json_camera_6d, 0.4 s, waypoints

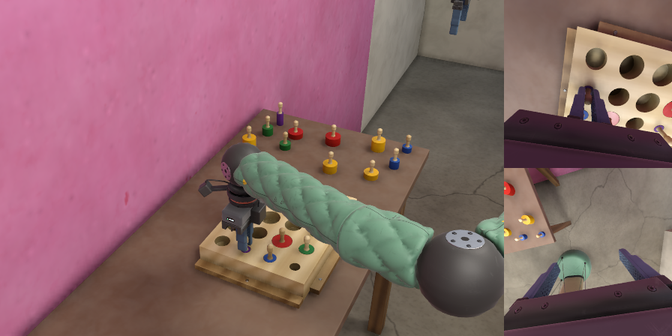R 594 -416 1682, 1 82 57, 47 -51 72, 110. L -16 164 1290, 1 82 57, 47 -51 72, 13. Camera 942, -1 -82 -57
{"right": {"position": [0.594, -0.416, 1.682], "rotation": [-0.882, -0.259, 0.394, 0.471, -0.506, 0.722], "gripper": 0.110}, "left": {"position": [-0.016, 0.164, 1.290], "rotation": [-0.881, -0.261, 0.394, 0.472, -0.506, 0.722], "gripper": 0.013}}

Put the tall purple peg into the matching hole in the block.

{"right": {"position": [0.593, -0.416, 1.682], "rotation": [-0.882, -0.258, 0.393, 0.470, -0.506, 0.723], "gripper": 0.110}, "left": {"position": [-0.015, 0.165, 1.290], "rotation": [-0.881, -0.261, 0.394, 0.472, -0.506, 0.722], "gripper": 0.034}}
